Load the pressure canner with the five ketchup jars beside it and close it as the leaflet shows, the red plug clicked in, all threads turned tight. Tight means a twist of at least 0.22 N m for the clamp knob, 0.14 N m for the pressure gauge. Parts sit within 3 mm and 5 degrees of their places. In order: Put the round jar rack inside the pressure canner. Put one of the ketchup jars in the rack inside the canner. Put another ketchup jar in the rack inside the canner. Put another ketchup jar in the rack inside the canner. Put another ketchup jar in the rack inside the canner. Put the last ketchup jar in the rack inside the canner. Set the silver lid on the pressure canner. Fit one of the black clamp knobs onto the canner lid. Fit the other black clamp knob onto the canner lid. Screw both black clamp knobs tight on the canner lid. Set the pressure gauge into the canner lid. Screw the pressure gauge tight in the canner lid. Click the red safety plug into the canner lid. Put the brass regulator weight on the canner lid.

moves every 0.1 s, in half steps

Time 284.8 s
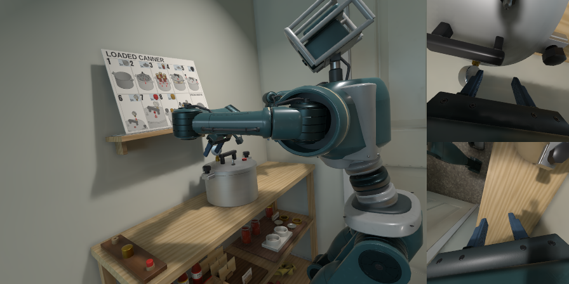C508 R577545538500600500402500522045e651492544 L493546495453576545432501426062e481507405

L549494504
L541498525
L531502541
L509506545
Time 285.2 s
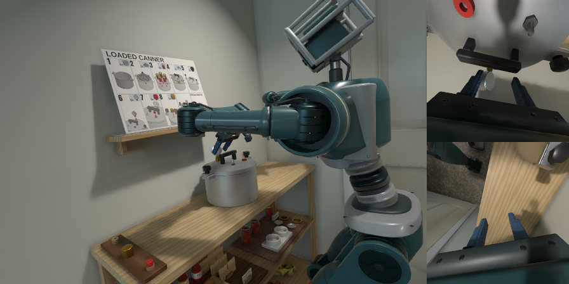C508 R577545538500600500402500522045e651492544 L502546499453576545433501426062e484506414

L492508539
L486508525
L488506511
L491502495
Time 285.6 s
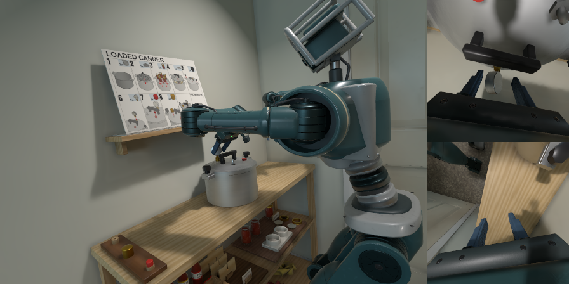C508 R577545538500600500402500522045e651492544 L500547505453576544433501426062e486507418

L493500483
L494500471
L494500465
L486500464
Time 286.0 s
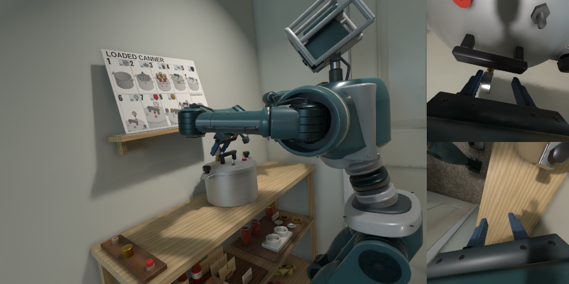C508 R577545538500600500402500522045e651492544 L499547500453576545432501427063e484507413

L480500469
L492496479
L510492488
L524490503
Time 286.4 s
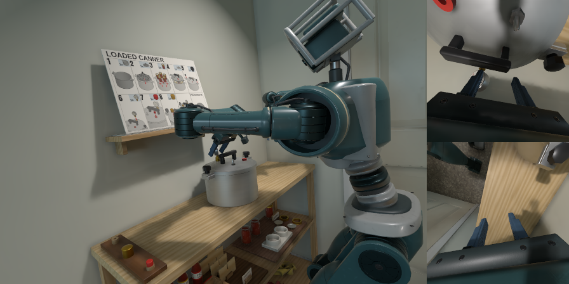C508 R576545538500600500402500522045e651492544 L498546495453576545432501426062e482507408

L528494517
L524498524
L518498524
L510498516
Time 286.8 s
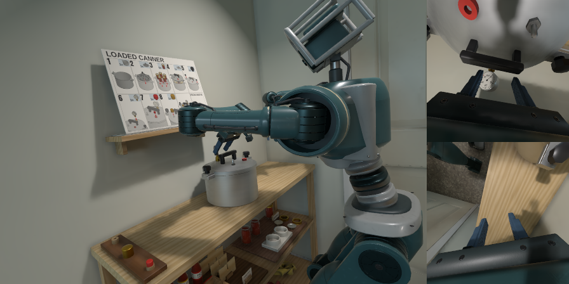C508 R577545538500600500402500522045e651492544 L503546500453576544433501426062e485506415

L505500506
hold
hold
hold
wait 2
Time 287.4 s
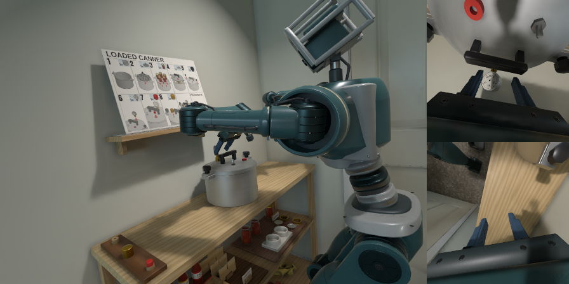C508 R577545538500600500402500522045e651492544 L504546500453576545432501426062e485506416

L496498505501490502500
L493496510501480502500
L493494515501474502500
L493494515503470505500
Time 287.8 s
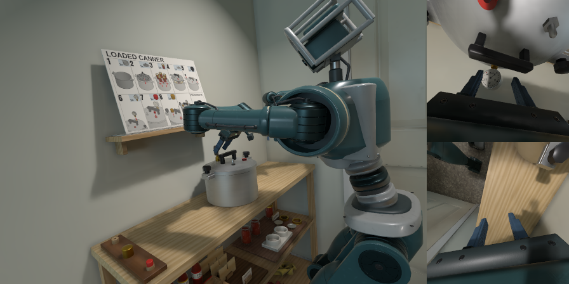C508 R577545538500600500402500522045e651492544 L503545503445575537445501417062e487505421

L492492514503466505500
L492492514503466505500
L491494516503466505500e531484543
L491494516503468505500e534472540
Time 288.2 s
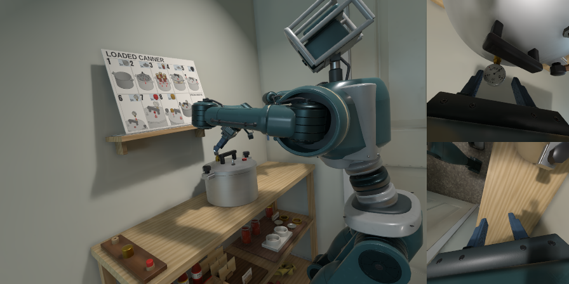C508 R577545538500600500402500522045e651492544 L501543506435572523468501405062e493503430

L490498514503472505500e532470533
L488504511501476502500e527478527
L485514508501484502500e516494517
L481522507502490501500
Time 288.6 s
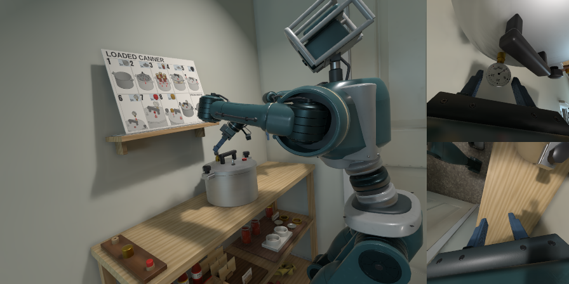C508 R577545538500600500402500522045e651492544 L498545508430570513484502401062e499498436

L482526505500496500500
L482524503
L489514503
L496508501
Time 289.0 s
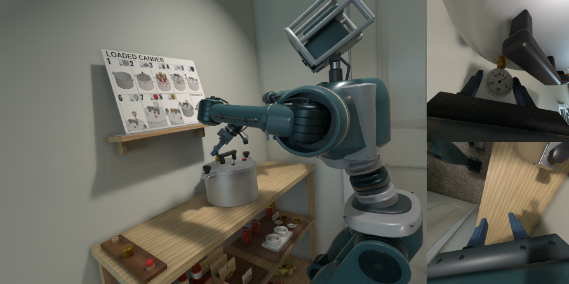C508 R577545538500600500402500522045e651492544 L494549509430570512485502401062e498501437

hold
L500500500
L500500500500500500460
L500500500500500500460
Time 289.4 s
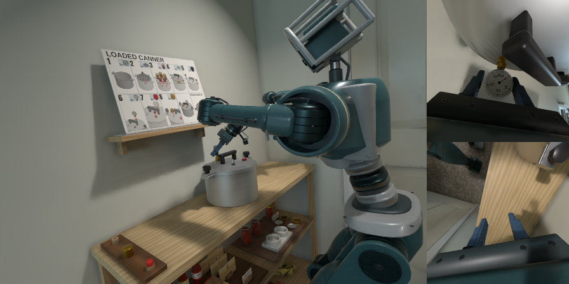C508 R577545538500600500402500522045e651492544 L494550509430570512485502401054e498501437

L500500500500500500460
L499500502500500500460
L499500502500500500490
L499500502500500500490
L499500502500500500490
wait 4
L501500502500510500500
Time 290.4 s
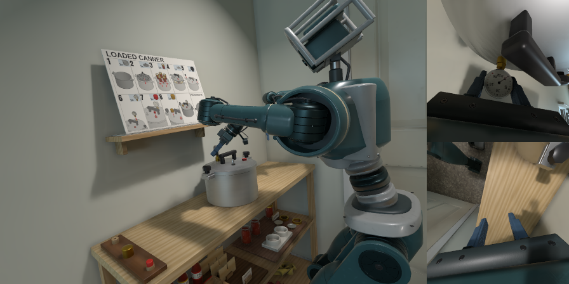C508 R577545538500600500402500522045e651492544 L494550509430570512485501401049e498501437

L501500504500520500500
L501500504500528500500
L502500507500532500500
L502500507500534500500
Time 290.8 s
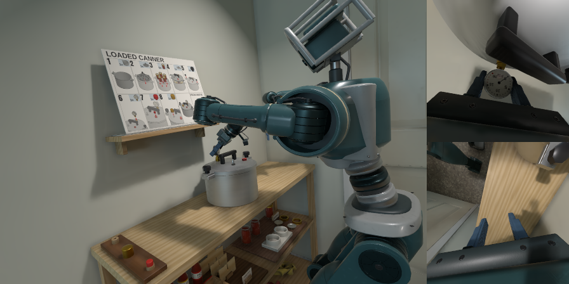C508 R577545538500600500402500522045e651492544 L495550510433570525466502406049e495500431

L503500505500536500500
L503500505500536500500
L503500505500534500500
L503502505500532500500
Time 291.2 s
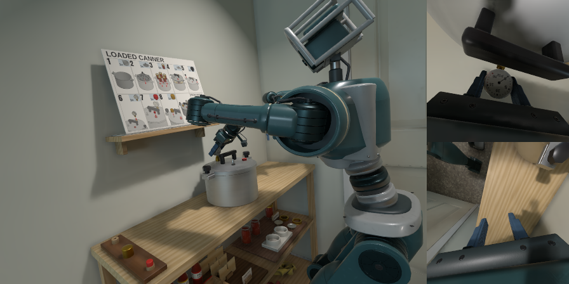C508 R577545538500600500402500522045e651492544 L495549511442570542443501418049e490500424

L503502503500528500500
L501502502500518500500
L502502501500510500500
L500502500
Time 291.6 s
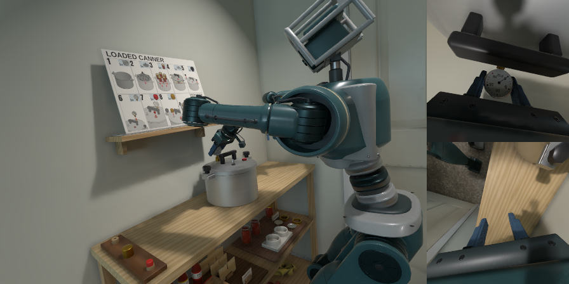C508 R577545538500600500402500522045e651492544 L496549511448570550432501427049e488500420

hold
hold
L500502500500500500513
hold
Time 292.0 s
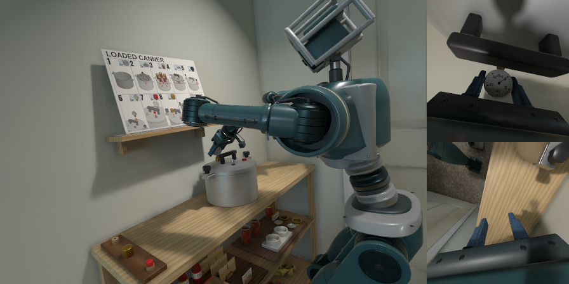C508 R577545538500600500402500522045e651492544 L496550511449570550431501427057e488500419

hold
hold
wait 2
L510482488
L524464476
